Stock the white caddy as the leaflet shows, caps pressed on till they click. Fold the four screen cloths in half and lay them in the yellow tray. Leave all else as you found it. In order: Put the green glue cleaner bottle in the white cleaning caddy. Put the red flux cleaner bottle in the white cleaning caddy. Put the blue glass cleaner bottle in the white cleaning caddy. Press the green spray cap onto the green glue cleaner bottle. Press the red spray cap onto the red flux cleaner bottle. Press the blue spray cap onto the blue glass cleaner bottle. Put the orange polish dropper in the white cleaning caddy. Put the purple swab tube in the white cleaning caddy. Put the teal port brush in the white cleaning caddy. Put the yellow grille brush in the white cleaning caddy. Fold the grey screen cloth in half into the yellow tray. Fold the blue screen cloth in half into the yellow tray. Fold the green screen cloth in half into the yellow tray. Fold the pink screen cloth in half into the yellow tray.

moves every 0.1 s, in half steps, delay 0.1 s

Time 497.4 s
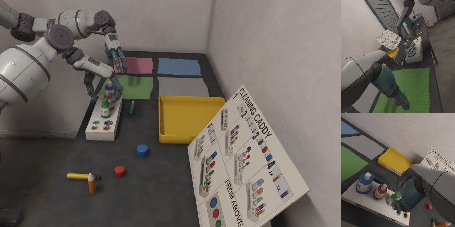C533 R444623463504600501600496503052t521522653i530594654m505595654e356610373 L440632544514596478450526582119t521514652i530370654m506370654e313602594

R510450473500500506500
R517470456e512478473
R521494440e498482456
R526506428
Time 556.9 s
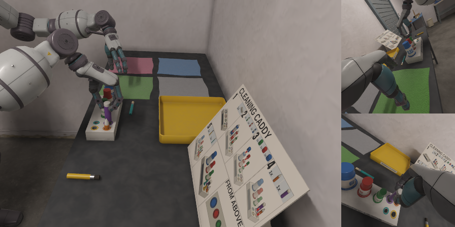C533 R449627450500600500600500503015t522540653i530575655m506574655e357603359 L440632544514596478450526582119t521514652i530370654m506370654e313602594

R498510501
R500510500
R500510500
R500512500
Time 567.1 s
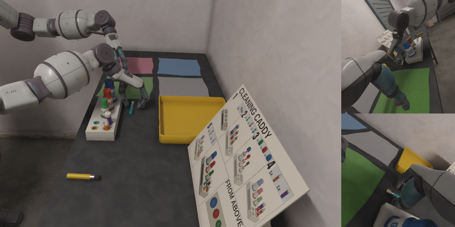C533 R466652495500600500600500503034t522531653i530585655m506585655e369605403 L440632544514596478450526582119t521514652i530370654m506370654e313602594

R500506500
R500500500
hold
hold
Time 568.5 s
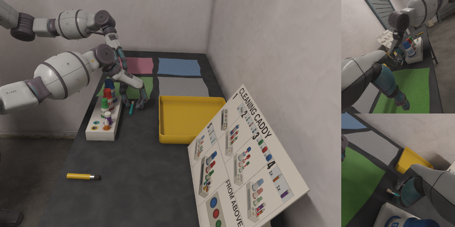C533 R466652495500600500600500503019t521537654i530577655m506577654e369605403 L440632544514596478450526582119t521514652i530370654m506370654e313602594

Rt500506500i500495500m500496501
Rt500506499i500495500m500496500
Rt500507500i500494500m500495500
Rt500506500i500494500m500494500
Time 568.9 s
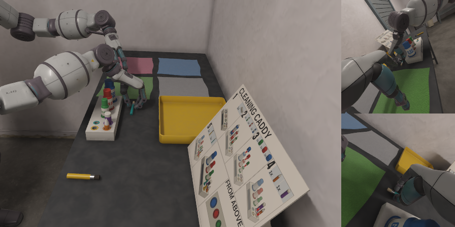C533 R466652495500600500600500503008t521543653i530571655m506572655e369605403 L440632544514596478450526582119t521514652i530370654m506370654e313602594

Rt500500499i500499500m500495500
Rt500505498i500497498m500499499
Rt501508497i500495498
hold
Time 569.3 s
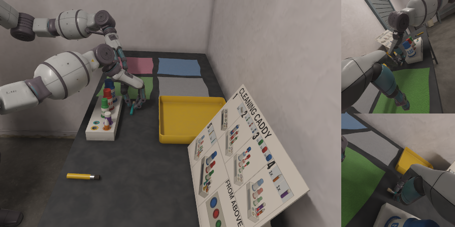C533 R466652495500600500600500503005t521544653i530569655m506569655e369605403 L440632544514596478450526582119t521514652i530370654m506370654e313602594

Rm500499499
Rm500498499
hold
hold
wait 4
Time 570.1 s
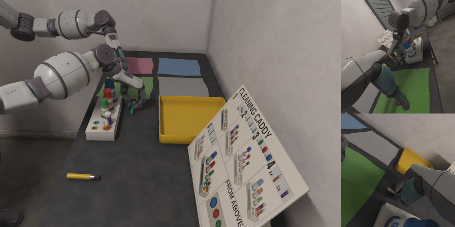C533 R466652495500600500600500503005t521545653i530569655m506570654e369605403 L440632544514596478450526582119t521514652i530370654m506370654e313602594

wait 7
R500498500
R500492500
R500486500
R502482499t500504499
R504476501t500502500
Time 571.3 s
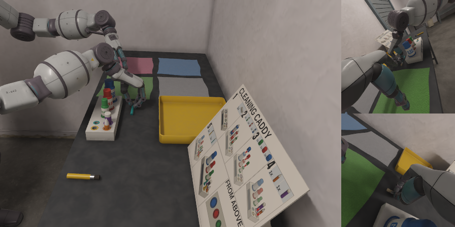C533 R466651495500600500600500503000t522549652i530566654m506569654e369605403 L440632544514596478450526582119t521514652i530370654m506370654e313602594

R506466500t500503499i500498499
R509456501t499498501i500499500m500498500
R506468500t499501502i500498501m500496501
Rt500501502
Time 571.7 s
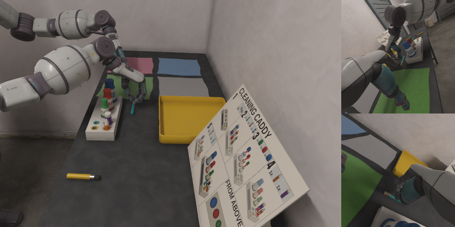C533 R468643495500600500600500503000t521549653i530566654m506567654e371602403 L440631544514596478450526582119t521514652i530370654m506370654e313602594

Rt500501500i500499500m500499500
Rt501505498i500497498m500498499
R500500500t501507498i499495498m500498499 L500500500
Rt501515495i499490496m500495498
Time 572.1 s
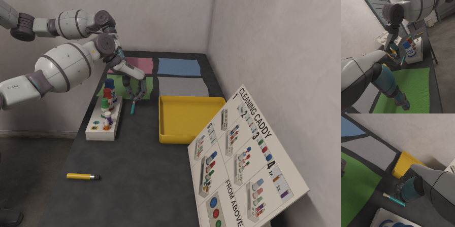C533 R468642495500600500600500503000t521550653i530565655m506565654e371602403 L440632544514596478450526582119t521514652i530370654m506370654e313602594

Rt501510496i499493497m500499499
Rt501497499i500505500m500509501
Rt500483500i500516500m500517502
Rt500480501i500515501m500514500
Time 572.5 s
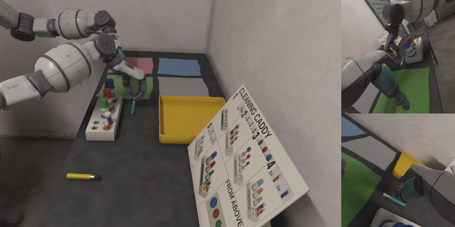C533 R467643495500600500600500503000t521550652i530568654m506568654e371602403 L440632544514596478450526582119t521514652i530370654m506370654e313602594

Rt500485501i500513500m500512500
hold
Ri500502500
hold
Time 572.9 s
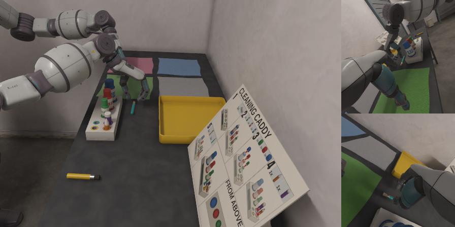C533 R467643495500600500600500503029t521533653i530583655m506582654e371602403 L440632544514596478450526582119t521514652i530370654m506370654e313602594

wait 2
R499502498
R497504497
R495508498
R494510496
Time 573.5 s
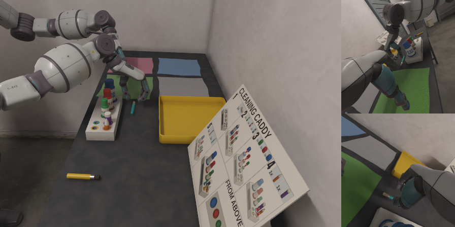C533 R467643495500600500600500503030t521532653i530583655m506583654e371602403 L440632544514596478450526582119t521514652i530370654m506370654e313602594

R495510498
hold
hold
R500500500
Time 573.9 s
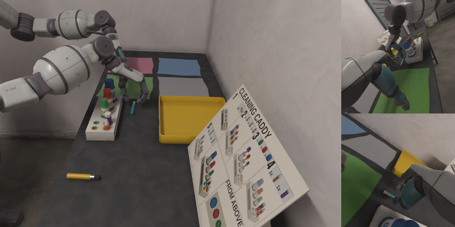C533 R466645494500600500600500503030t521532653i530583655m506583654e370603402 L440632544514596478450526582119t521514652i530370654m506370654e313602594

R500504500
R500510500
R500516500
R499518498
R501518497
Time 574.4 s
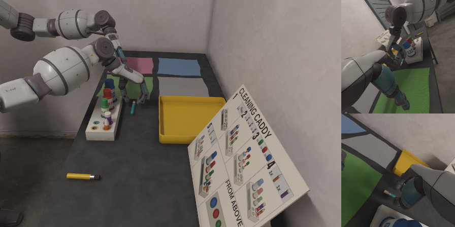C533 R466646494500600500600500503030t521532653i530583655m506583654e370604402 L440632544514596478450526582119t521514652i530370654m506370654e313602594

R502518499
R500516500
R500514500
R500512500
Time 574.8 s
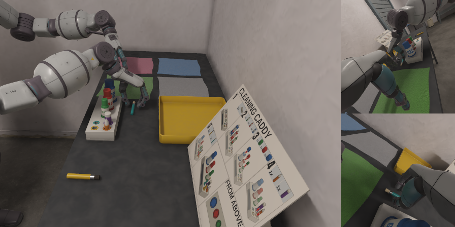C533 R466651494500600500600500503030t521532653i530583655m506583654e368605403 L440632544514596478450526582119t521514652i530370654m506370654e313602594

R500508500
R500504500
hold
hold
Rt500504500i500495500m500496500
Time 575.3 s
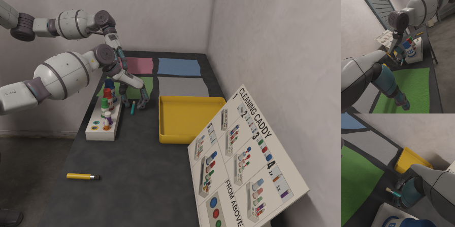C533 R466652494500600500600500503030t521532653i530583655m506583654e368605403 L440632544514596478450526582119t521514652i530370654m506370654e313602594

Rt500508500i500494500m500493500
Rt500511500i500493500m500490500
Rt500505500i500493500m500495500
Rt500504500m500496500
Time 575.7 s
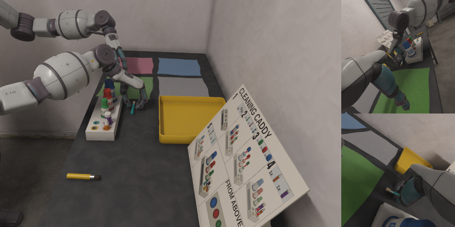C533 R466652494500600500600500503014t521541653i530576655m506575655e368605403 L440632544514596478450526582119t521514652i530370654m506370654e313602594

Rt500502499i500496499
Rt500501500i500499500
Rt500501500m500499500
hold
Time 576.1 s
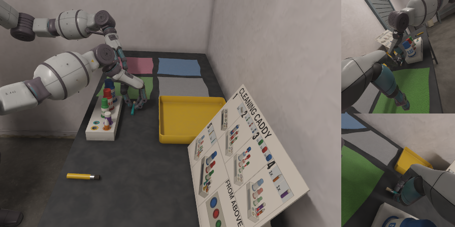C533 R466652494500600500600500503009t521543653i530572655m506572655e368605403 L440632544514596478450526582119t521514652i530370654m506370654e313602594

hold
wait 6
R504502501
R508502499
R513500500
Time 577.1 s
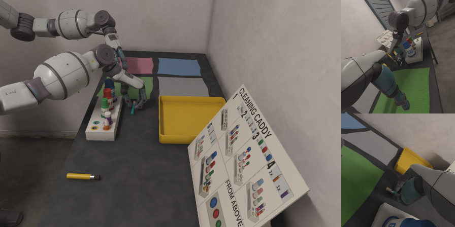C533 R467652494500600500600500503008t521544653i530572655m506572655e368605403 L440632544514596478450526582119t521514652i530370654m506370654e313602594

R515500501
R515500501502500499500
R517500500
R517500500
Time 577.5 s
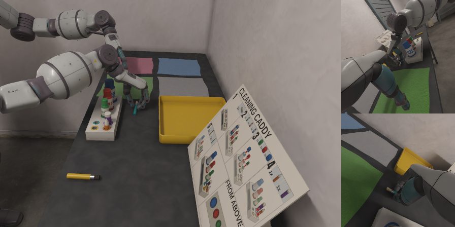C533 R470652494500600500600500503008t521544653i530572655m506572655e369604404 L440632544514596478450526582119t521514652i530370654m506370654e313602594

R517498500
R515502499
R515500501
R513500502
